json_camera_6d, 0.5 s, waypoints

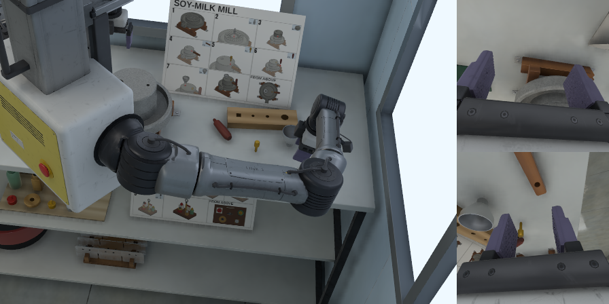R 207 -5 1755, -31 59 74, -20 73 -66, 48. L -355 -342 1900, -8 66 75, 99 12 1, 94. Base. Camera 2197, 8 -66 -75
{"right": {"position": [0.207, -0.005, 1.755], "rotation": [0.932, 0.347, 0.105, -0.196, 0.726, -0.659], "gripper": 0.048}, "left": {"position": [-0.355, -0.342, 1.900], "rotation": [0.081, -0.743, 0.664, 0.993, 0.116, 0.009], "gripper": 0.094}, "base": [0.000, 0.000, 0.000]}

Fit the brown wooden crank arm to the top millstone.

{"right": {"position": [0.283, 0.028, 1.776], "rotation": [0.941, 0.195, 0.278, 0.037, 0.755, -0.654], "gripper": 0.048}, "left": {"position": [-0.355, -0.343, 1.900], "rotation": [0.080, -0.743, 0.665, 0.993, 0.116, 0.009], "gripper": 0.094}, "base": [0.000, 0.000, 0.000]}
